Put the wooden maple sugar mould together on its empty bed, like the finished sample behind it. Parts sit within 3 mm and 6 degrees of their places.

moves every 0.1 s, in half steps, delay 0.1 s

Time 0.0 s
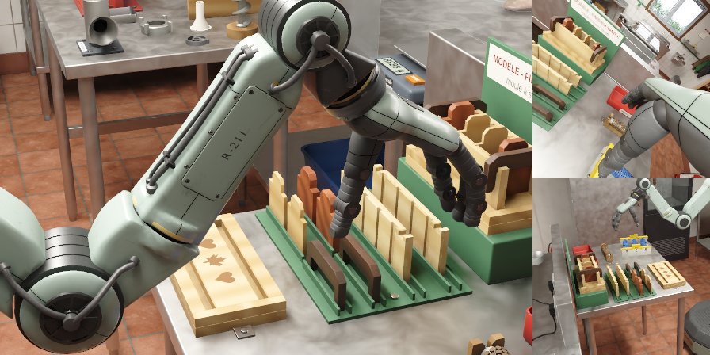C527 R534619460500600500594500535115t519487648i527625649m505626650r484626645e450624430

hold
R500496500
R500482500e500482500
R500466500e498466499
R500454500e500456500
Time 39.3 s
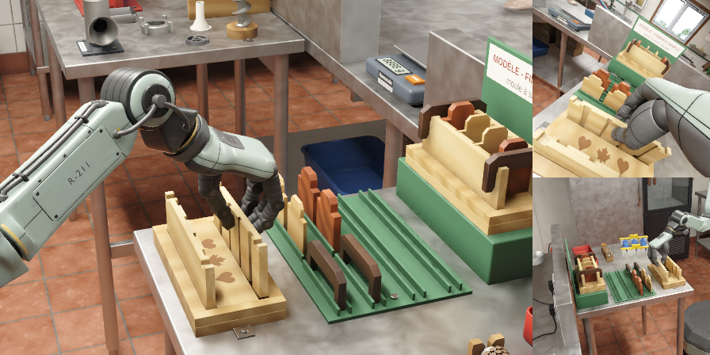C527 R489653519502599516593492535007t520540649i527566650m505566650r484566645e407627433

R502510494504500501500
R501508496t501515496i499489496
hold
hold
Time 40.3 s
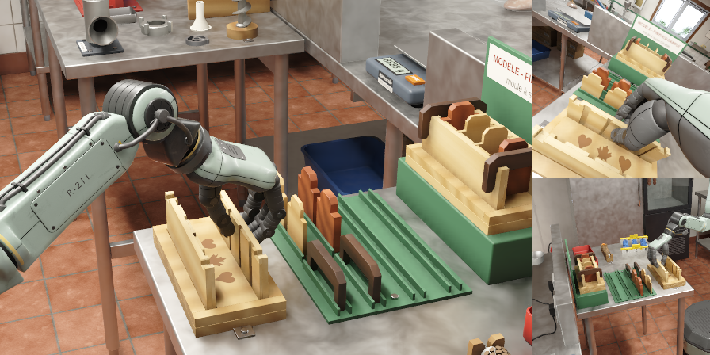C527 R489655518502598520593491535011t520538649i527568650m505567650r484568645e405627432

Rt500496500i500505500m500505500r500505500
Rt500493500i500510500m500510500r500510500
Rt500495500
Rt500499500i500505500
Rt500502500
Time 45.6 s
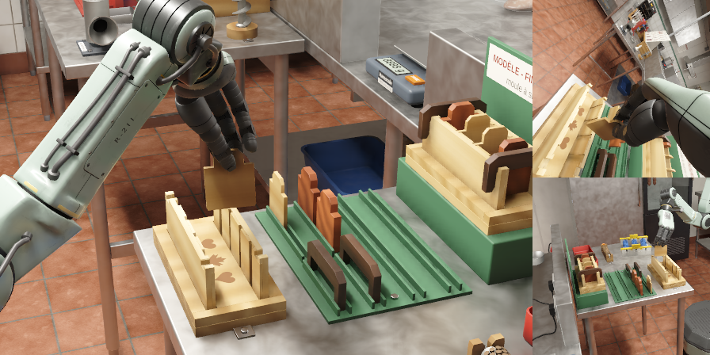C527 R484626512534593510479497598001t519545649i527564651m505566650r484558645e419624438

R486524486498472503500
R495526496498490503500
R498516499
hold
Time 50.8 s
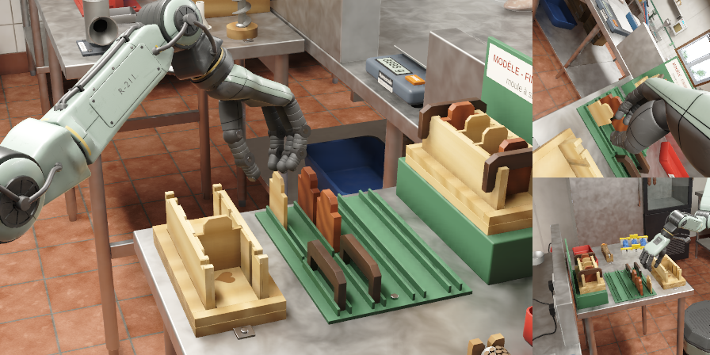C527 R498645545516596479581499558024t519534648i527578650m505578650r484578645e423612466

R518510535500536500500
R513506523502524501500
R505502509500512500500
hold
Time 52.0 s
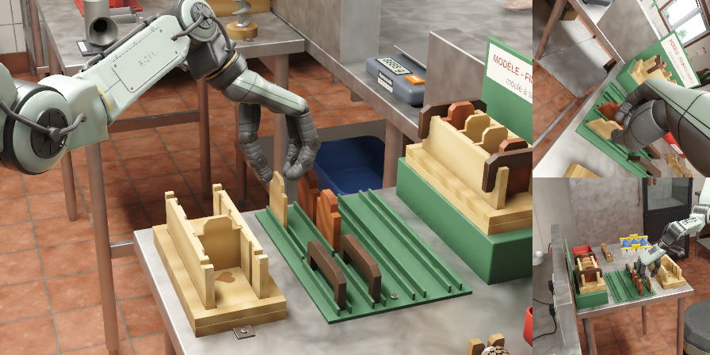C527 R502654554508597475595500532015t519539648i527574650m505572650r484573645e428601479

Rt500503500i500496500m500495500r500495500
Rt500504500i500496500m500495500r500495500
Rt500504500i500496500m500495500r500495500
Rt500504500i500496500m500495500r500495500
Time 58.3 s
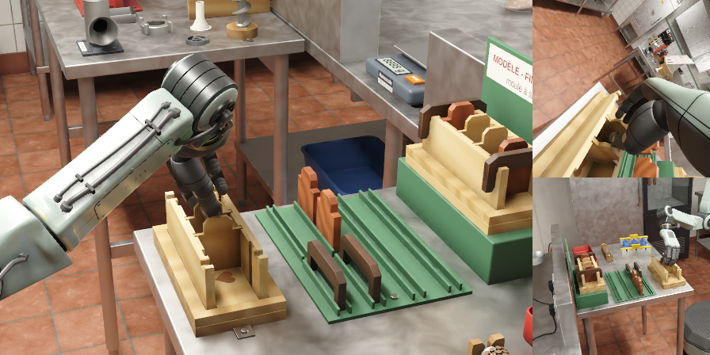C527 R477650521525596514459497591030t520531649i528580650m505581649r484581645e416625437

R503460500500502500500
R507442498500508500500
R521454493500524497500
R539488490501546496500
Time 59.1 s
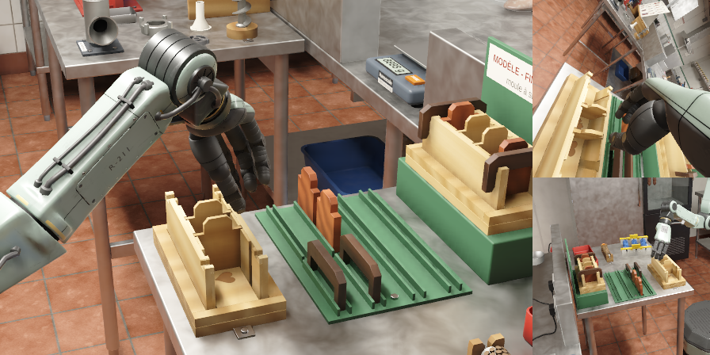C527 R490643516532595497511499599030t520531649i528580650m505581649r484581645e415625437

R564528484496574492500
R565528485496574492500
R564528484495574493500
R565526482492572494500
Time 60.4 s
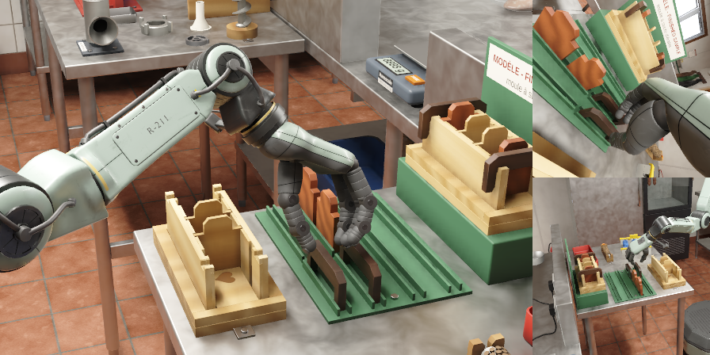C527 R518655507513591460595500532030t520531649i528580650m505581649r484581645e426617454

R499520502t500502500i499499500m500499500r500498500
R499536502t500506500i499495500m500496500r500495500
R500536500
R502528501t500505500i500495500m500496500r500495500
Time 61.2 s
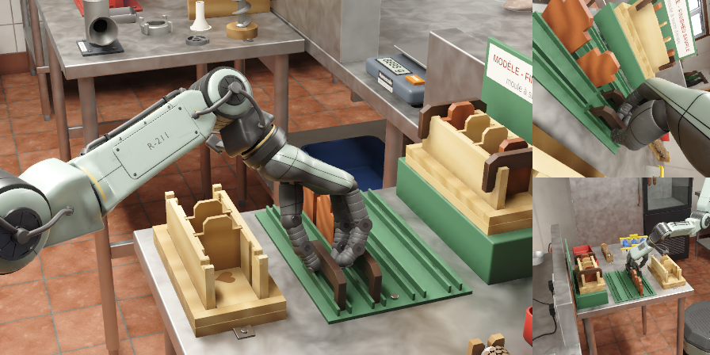C527 R518663508513591460595500532014t520539649i527572650m506574650r484573645e425617454

Rt500504500i500495500m500496500r500495500
Rt500499500i500499500m500496500r500495500
Ri500500499m500495500r500495500
R498498499t500505499i500496499m499500500
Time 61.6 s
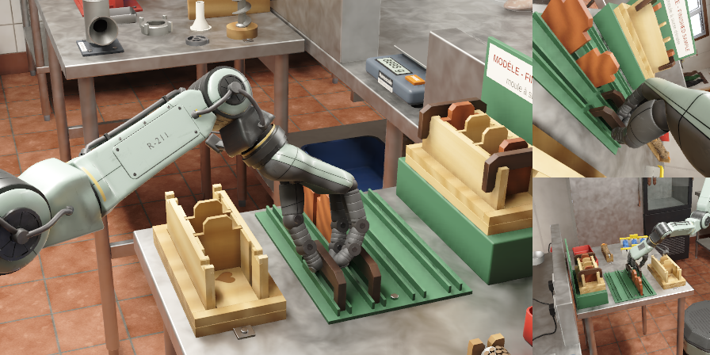C527 R518663508513591460595500533009t519541649i527569651m506570650r484567646e425617453

R498484499t501513497i500493498m500500499
R500466500t502518494i500490497m500499498
R500444500t502517494i500489496m501496498
R495424503500496500500i499488496r500497499
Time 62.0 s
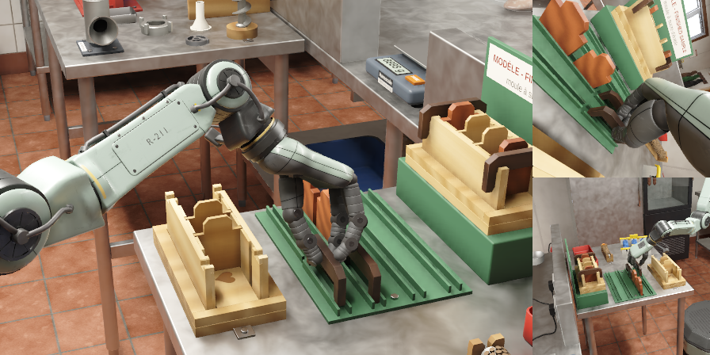C527 R518659508514591460595500533007t519542649i527569650m505570650r484564646e425617454

R475414516500476500500t501515495
R452416528498456499500m500496498
R433444536498440499500
R420476544500428500500
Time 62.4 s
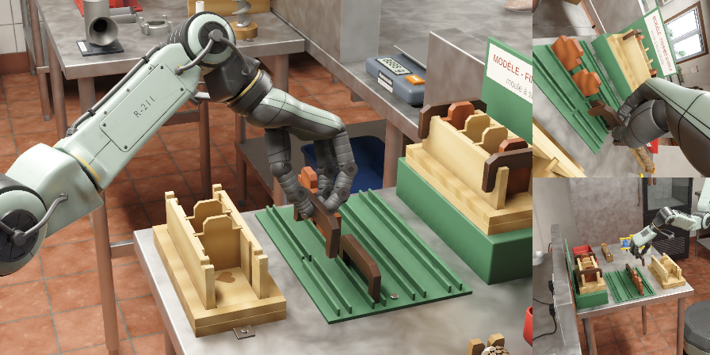C527 R513641511521591463587499549007t520543648i527569651m506569649r484563645e423618453

R418492545502422501500
R421498545502422501500
R420498546502422501500
R420498546502422501500
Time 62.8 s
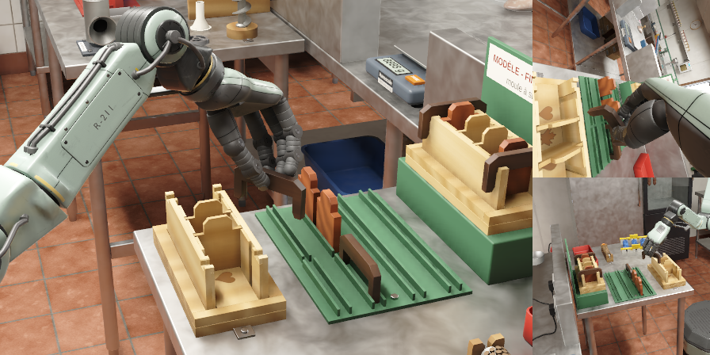C527 R496637522538590481547499588007t520543648i527569651m505569649r484563645e415623445

R421498545502422501500
R425498543502426501500
R437500537503436502500
R451502530502448504500
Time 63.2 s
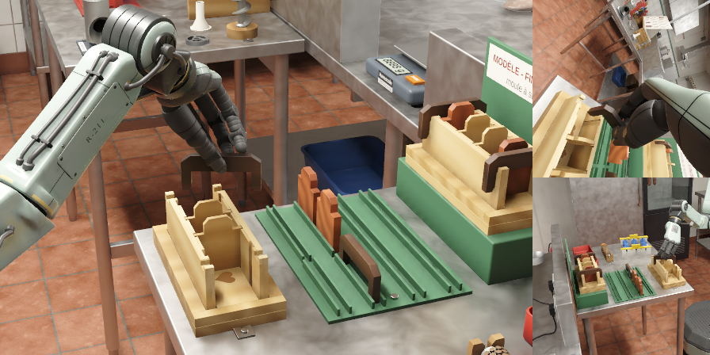C527 R479636533543590506490499599007t520543648i527569651m505569649r484563645e413624442

R471512518500468503500
R487520507500486503500
R496516502500494503500
hold
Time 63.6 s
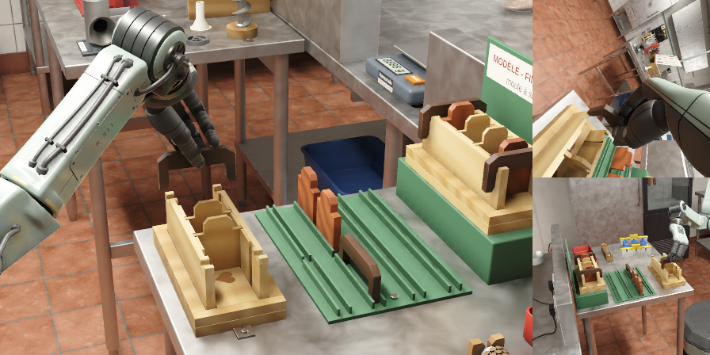C527 R471638538539590517464498593007t520543648i527569651m505569649r484563645e414624442

R500500500
hold
R497502500
R498510499503498500500
R498520496504496501500
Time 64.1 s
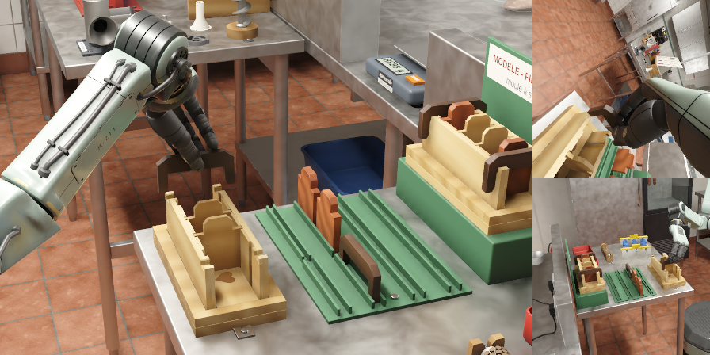C527 R471639538539590518463497593007t520543648i527569651m505569649r484563645e414624442

R498530496
R498538499
R500536500501500498500t500515496i500487495m500497499
R500530500
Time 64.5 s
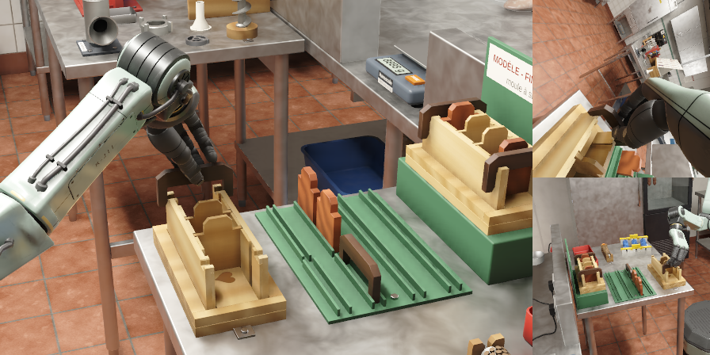C527 R471646537538590520462496592007t520543648i527569651m505569649r484563645e412625440

R500522500
R500516500
R500510500
hold
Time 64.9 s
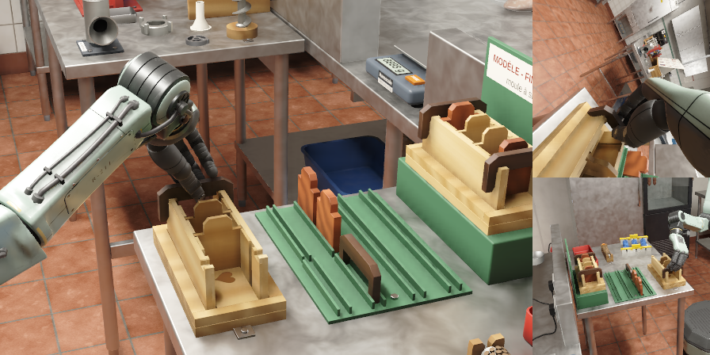C527 R471651537539590521462495592007t519543649i527568650m505569650r484563646e411625438

hold
Rt500511497i499491497m500498499
Rt500504499i500497499m500499500r500499500
Rt500499500i500501500m500501500r500501500
hold
Rt500499500i500501500m500501500r500502500
Ri500501500m500501500r500502500
Rt500498500i500503500m500503500r500505500
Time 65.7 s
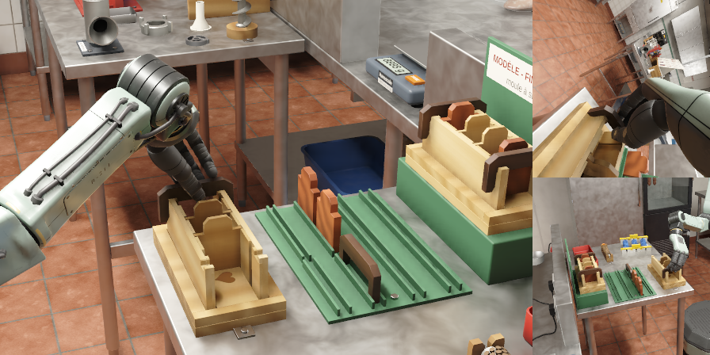C527 R471651537539590521462495592011t519540649i527570651m505570650r484563645e410625438

Rt500494499i500507499m500507500r500506500
Rt501492499i500509499m500510500r500513500
Rt501493500i500508500r500515500
Rm500504500
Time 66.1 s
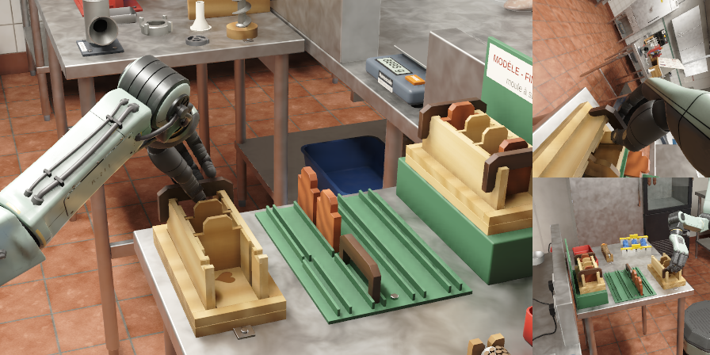C527 R471651537539590521462495592022t519536649i527576650m505577650r484570645e410626438

Rr500505501
R500496500
R500484500
R500470500
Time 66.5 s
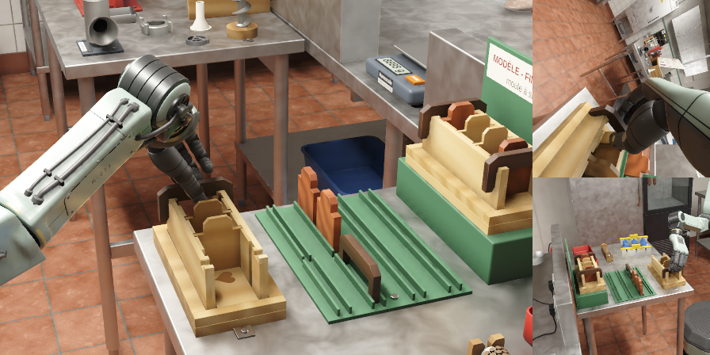C527 R471651537539590521462495592030t520531649i527581650m505581650r484581646e411625438

R506452499500504500500
R514442496500512500500
R538466484500532500500
R564500474498552499500
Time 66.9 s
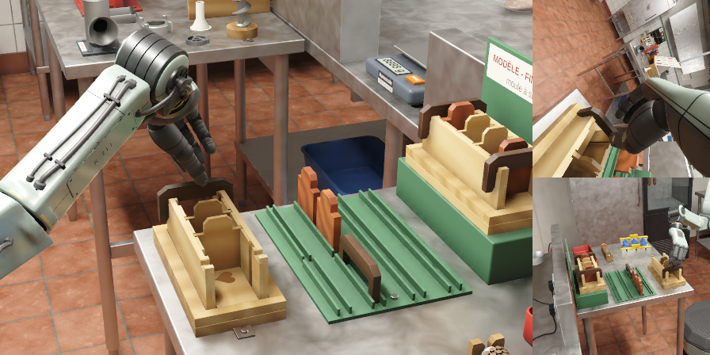C527 R472641537540590519465495594030t520531649i527581650m505581650r484581646e413625440

R580518469497564500500
R589524465497572500500
R593526464497574500500
R594526465498574499500
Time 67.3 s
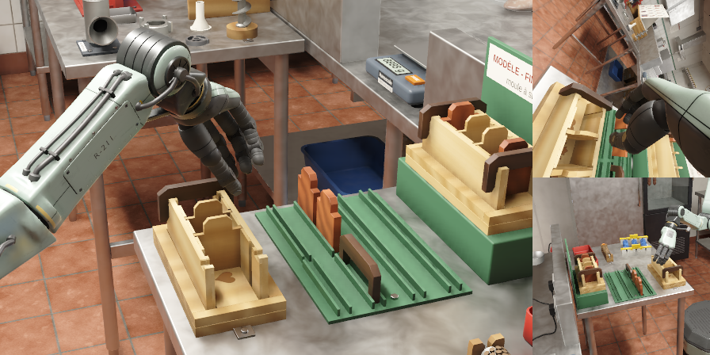C527 R491644528542591495519497598030t520531649i527581650m505581650r484581646e414624442

R595526463498574499500
R595526463497574500500
R595526463497574500500
R593526464498570499500
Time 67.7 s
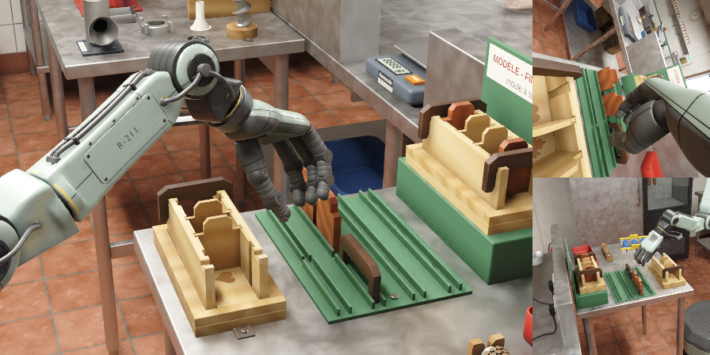C527 R509649520533591475563499578030t520531649i527581650m505581650r484581646e420621448

R580522469498560499500
R564516474498548499500
R542510482498532499500
R524508489498520499500
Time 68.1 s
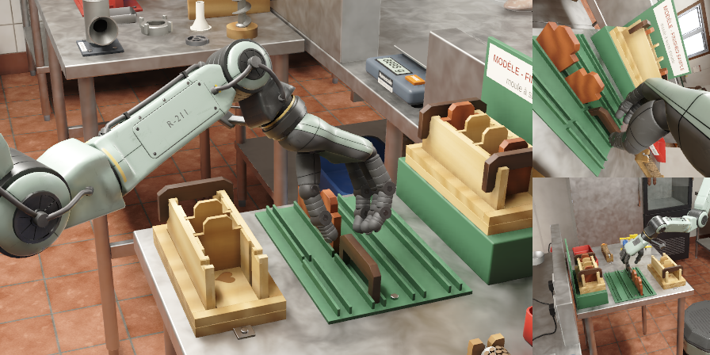C527 R527654513517591462591500541030t520531649i527581650m505581650r484581646e432613458

R511504496
hold
R500500500500500500500
hold
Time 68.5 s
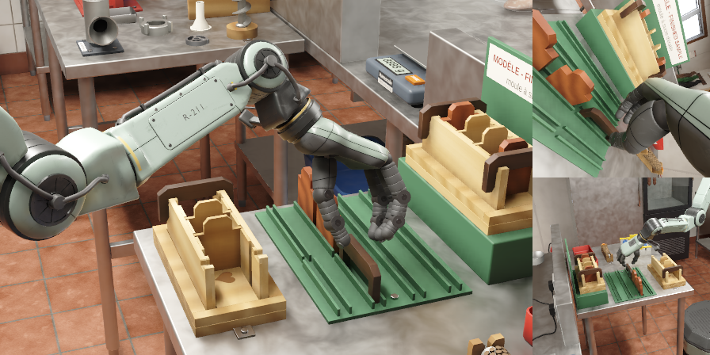C527 R530655511513591460595500532030t520531649i527581650m505581650r484581646e434610460

R500502500t500504500i500497500m500499500r500497500
R500518500t500507500i500494500m500495500r500494500
R500532500i500494500r500494500
R500534500t500506500i500493500m500495500r500494500
R500528500t500505500i500493500m500495500r500494500
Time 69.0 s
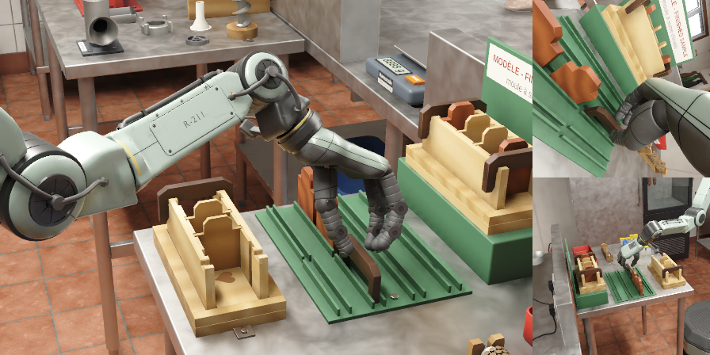C527 R530660511513590460595500532019t520538649i527575650m505576650r484575646e434610460

R500516500t500505499i500493499m500495500r500494500
Rt500505499i500493499m500495500r500494499
Rt500501500i500498500m500495500r500494499
Rm500495500r500494500
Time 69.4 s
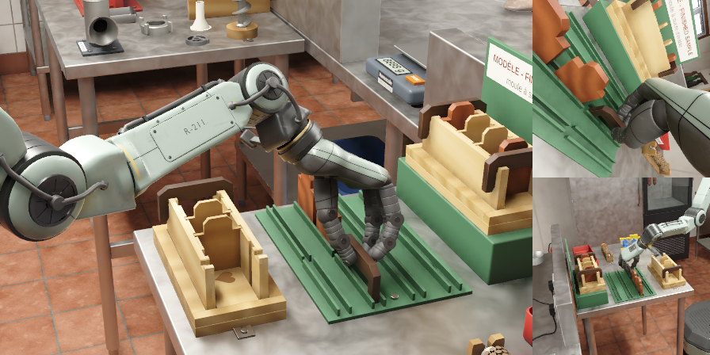C527 R530663511514591460595500532009t520541649i528569651m505571650r484568645e434611460

Ri500497499m500499500
Rt500508498i500494498m500500499
Rt501514495i499492497m500499498
R500498500t501518494i499490497m500497498
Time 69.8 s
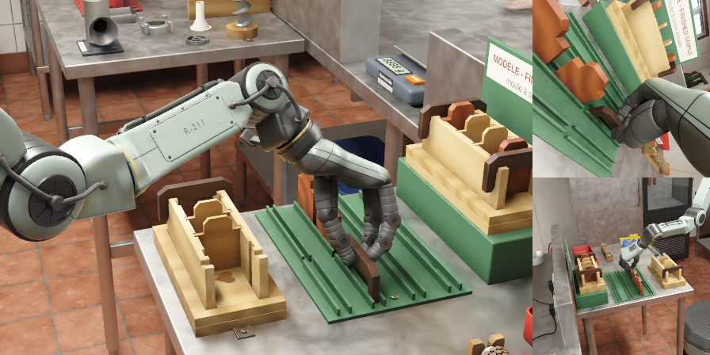C527 R530663511514591460595500532009t520541649i528568650m505569650r483564646e434611460

R500486500
R497466500m500496499r500498499
R496442499500498500500
R491430495500492500500
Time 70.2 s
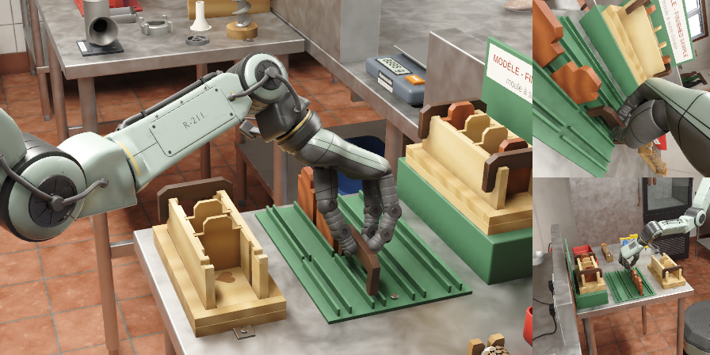C527 R530657511514591460595500533007t520543648i527568651m505569650r483563646e434611460

R477442490500476500500t501515495i500489496r501497499
R461462482500462500500
R453472478500454500500
R447474473500448500500
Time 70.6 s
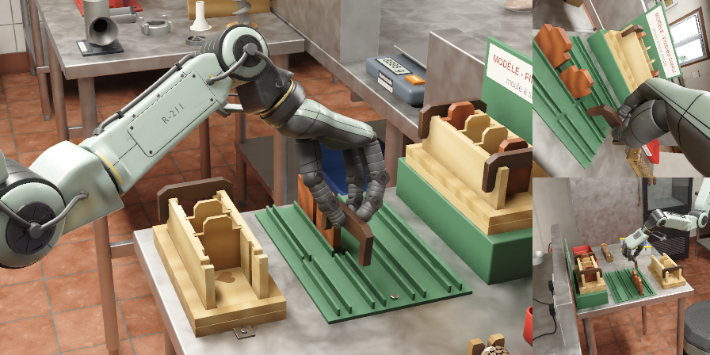C527 R524646509523591464585499552007t520543648i528568651m505569650r484563646e429615454

R441474471500440500500
R437474470500434500500
R436474468502432501500
R433474465500430503500
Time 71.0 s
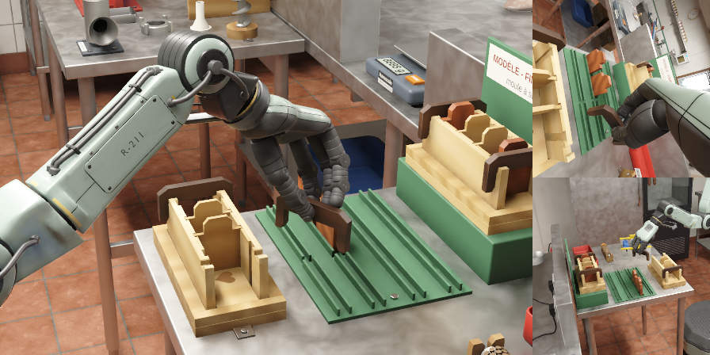C527 R509639503539590482546498589007t520543648i528568651m505569650r484563646e417624437

R433472465500430503500
R433472465500428503500
R432472464500426503500
R436482468502430501500
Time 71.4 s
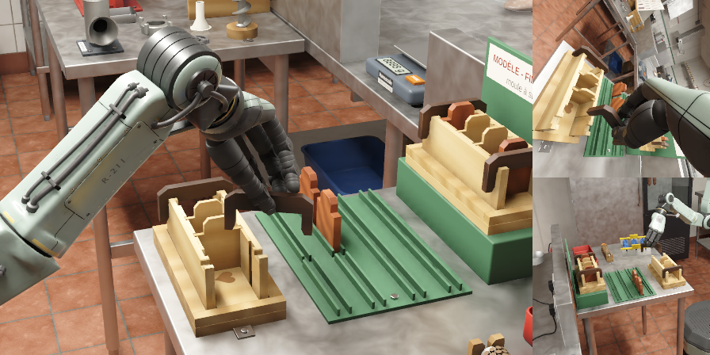C527 R494632496543590505492498600007t520543648i528568651m505569650r484563646e413626429

R453514476500446503500
R470538484499464504500
R486538492499482502500
R497526498
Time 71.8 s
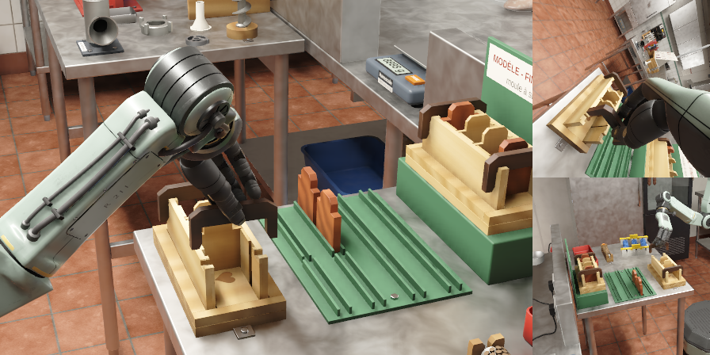C527 R486636493539590518464498593007t520543648i528568651m505569650r484563646e412627426

R500514500499500502500
hold
hold
R498510499504498501500
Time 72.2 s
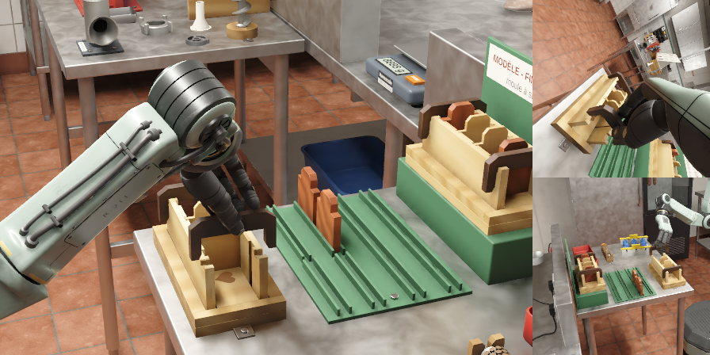C527 R486639493539591517463498593007t520543648i528568651m505569650r484563646e411627426

R498520499507498501500
R500530497506498499500
R501536498
R500536500
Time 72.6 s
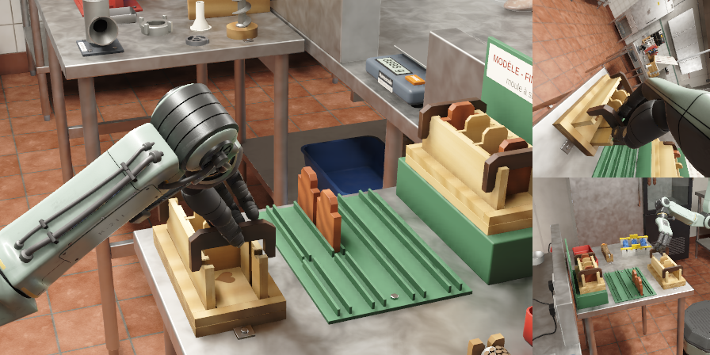C527 R486644492538590521462494592007t520543648i528568651m505569650r484563646e408628424

R499530502
R500522500
R498516499
R498508499
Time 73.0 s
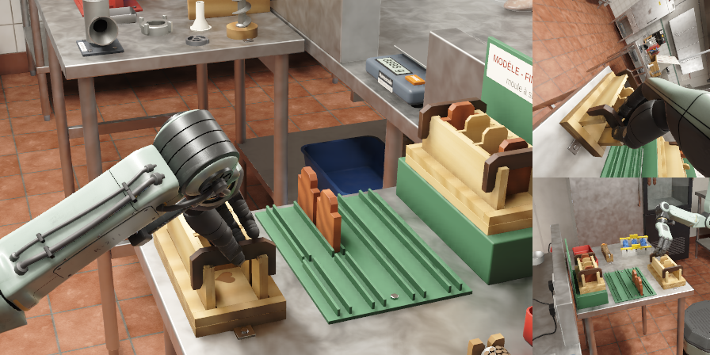C527 R486650493539590521462494592007t520543648i528568651m505569650r484563646e406628423

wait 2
Rt501511497i499491497m501497499r500499499
Rt500504499i500497499m500499500r500499500
R500502500t500499500i500501500m500501500r500501500
hold
Rt500499500i500501500m500501500r500502500
Ri500501500m500501500r500502500
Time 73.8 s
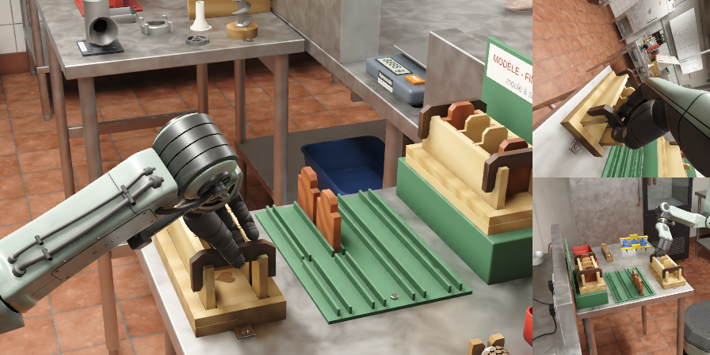C527 R486651493539590521462494592010t520540649i528570651m505570650r484563645e405628423

R500502500t500497500i500503500m500503500r500504500
Rt500493500i500508500m500506500r500510501
Rt500490500i500510499m500509500r500518501
Rt500493500m500508500r500511499
Rt500497500i499504499r500508499
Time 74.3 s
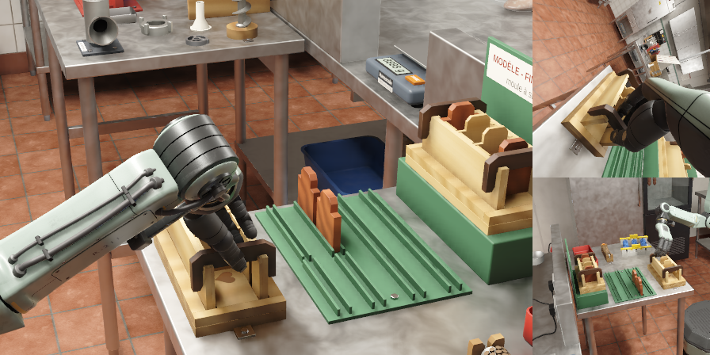C527 R486651492539590521462494592023t519534649i528577651m505576650r484574646e405628423

hold
R500498500
R500488500
R500474500
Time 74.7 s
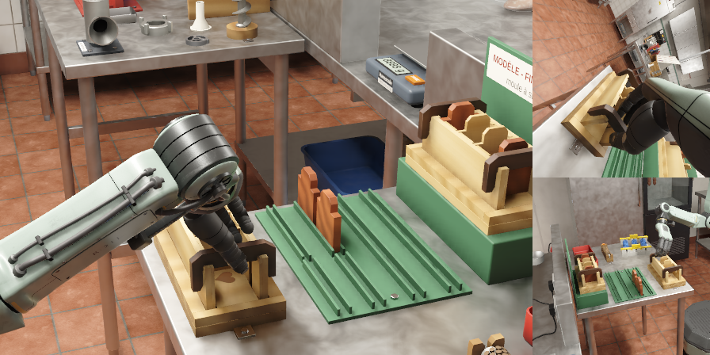C527 R486651492538590521462494592030t519531649i527581650m505581650r484581645e405628423

R500460500
R500452500
R500460500
R500474500
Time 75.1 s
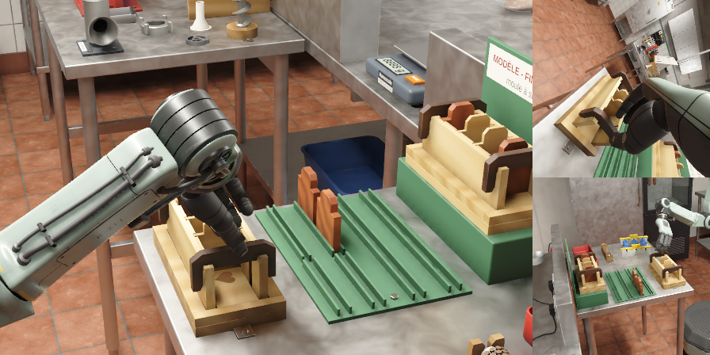C527 R486643492539590521462494592030t519531649i527581650m505581650r484581645e408628424

hold
hold
R500500500
hold
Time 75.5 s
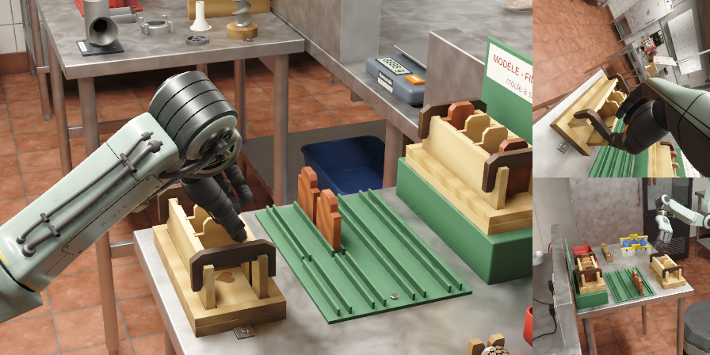C527 R486640492538590521462494592030t519531649i527581650m505581650r484581645e410627425

hold
Rt500496501i500506502m500496497r500499500
Rt500482502i498521503m501481483r501487494
Rt500468501i495533501m502475464r502470472
Rt500464499i493532498m502478452r503468447
Rt501474497i495524496m502490460r502481448
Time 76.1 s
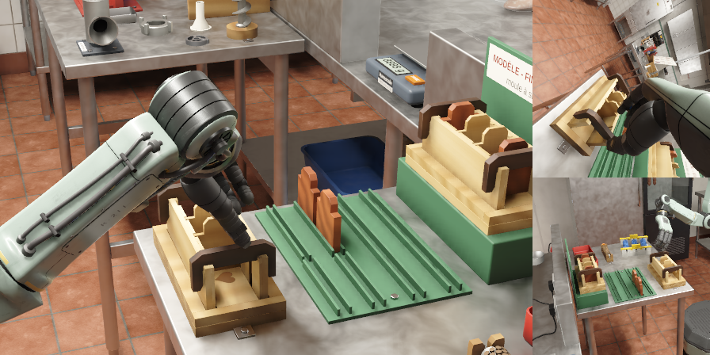C527 R486640492539590521462494592056t519508651i524608652m506558622r485558627e410627425

Rt500486497m501497481
Rm501499493r500502486
Rm500500496r500502494
R503500502t500502501i499498501
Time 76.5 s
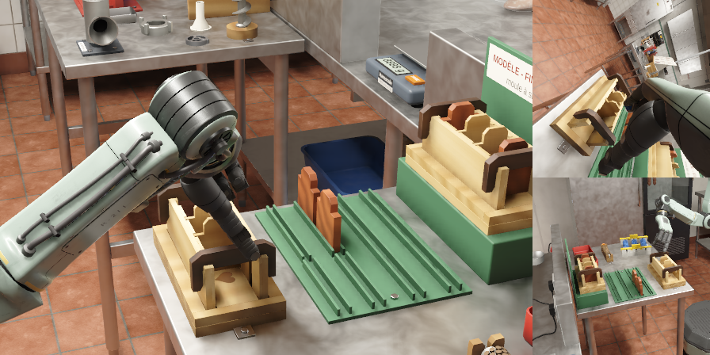C527 R486640492539590521462494592080t519488648i520623649m508552594r486547584e410627425

R510502513499500502500t500506501i499494501
R522504530498502506500t500509501i499491501
R545510556495502509500t500511500i500490500
R563512578493502512500t500508500i500490500
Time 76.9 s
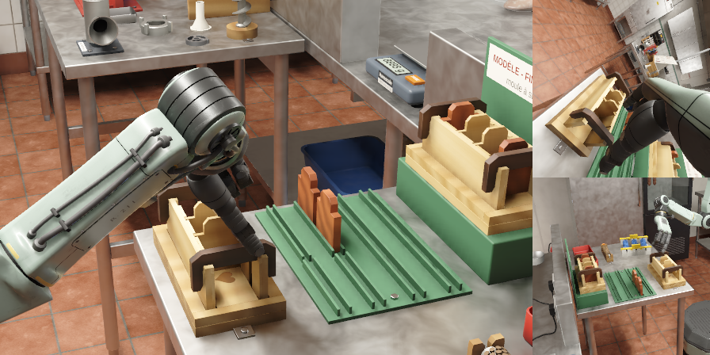C527 R488640496537591520462494593073t519492648i519617650m508552590r487549580e413627427

R569514587492504514500t500506499i500490500
R567512589493504512500t500504499i500490500
R564510581494504511500t500507500i500489500
R557510573494504511500t500509500i500490500
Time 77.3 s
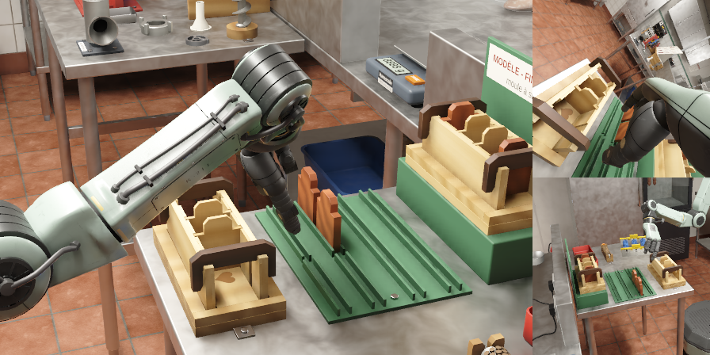C527 R503644514528595514465497594056t519503649i519603650m508552590r487549580e432619440

R553510568493502509500t500510500i500496500
R550510565495502509500t500510500i500496500
R548510561497502508500t500498500i500499500
R540508547496502505500t500501499i500493499m500500499r500500499
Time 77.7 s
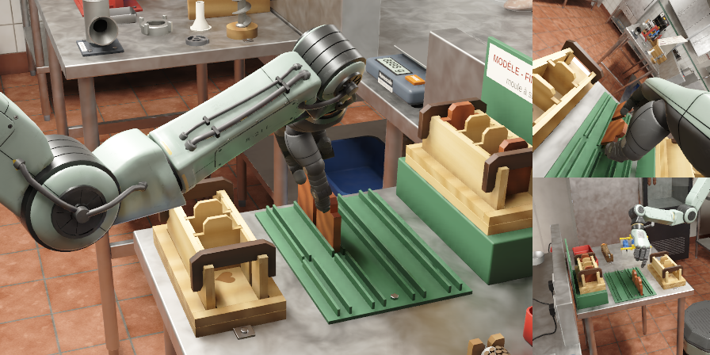C527 R516647531519598507467499594039t519515649i519594650m508552590r487549580e450603455

R526502531498502503500i500499500
R513502516t500505500
R503500505t500506500m500500501
Rt501506500i501495499m500500499
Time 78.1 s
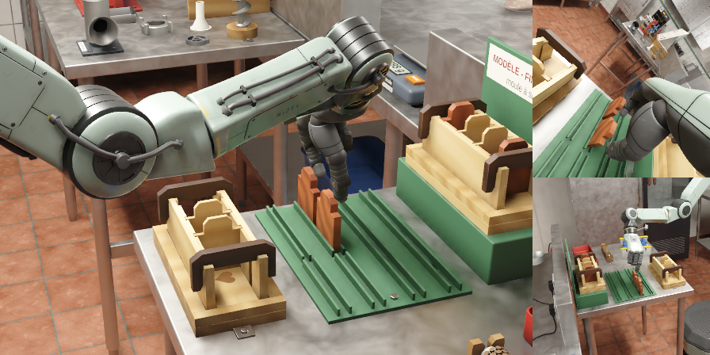C527 R521647537516599505468500595038t519515648i519592650m508552589r487549579e455597459

Rt500501500i500500499m500500501
Ri500499500
R501510498t500502500i500498500
R501526498t500505500
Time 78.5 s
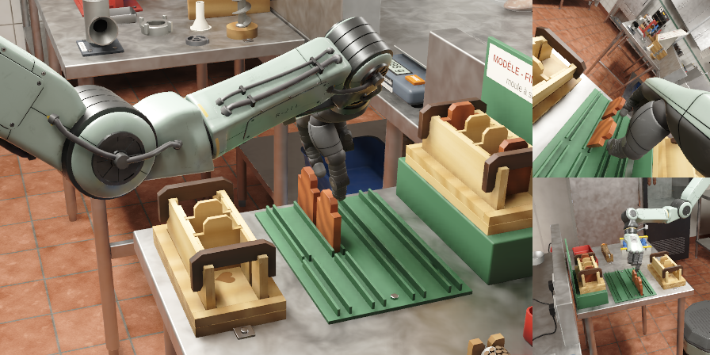C527 R521647537517598505468500595034t520519649i520591649m508552590r487549579e454598459

R500534500i500496500
R500530500t500504500i500497500
R500520500t500504500i500497500
Rt500504500i500496500
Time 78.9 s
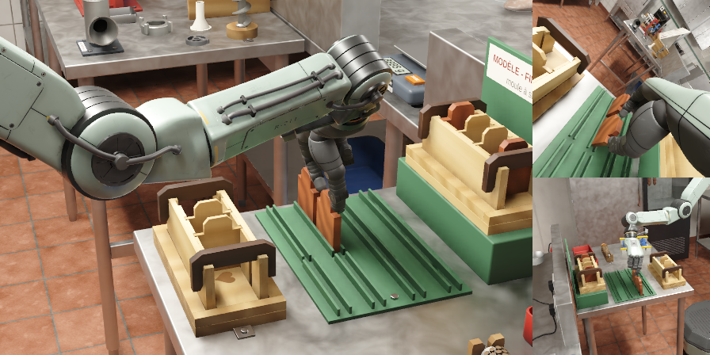C527 R521654537516598505468500595027t520523649i520587650m508552590r487549579e454598459

Rt500504500
Rt500504500i500497500
Rt500504500i500496500
R500500500t500502500i500498500m500501499
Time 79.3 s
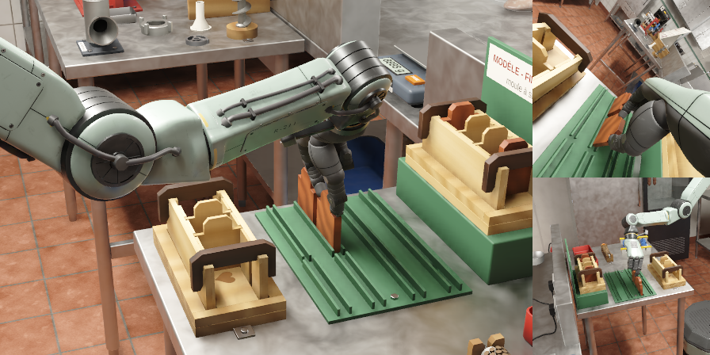C527 R521655537517598505468500595021t520528649i520585650m508552590r487549579e454598459

Rt500507498i500492498m500500497r500500498
Rt501513497i502487497m500499496r500500496
R500492500t501514497i502486497m500500496
R500476500t501515497i502486497m500500496r500500497
R500454500m500500496r500500497
